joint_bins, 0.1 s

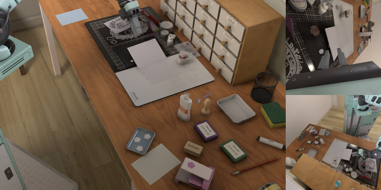R joints -8 68 -25 75 -22 59 34, 758 -335 840, -31 -64 -71, -30 -64 71, 26. Torso joints 683. Camera -295 -1049 1767, 58 38 -72, 55 -83 1

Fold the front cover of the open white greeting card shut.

130 132 128 127 128 125 129 53 128
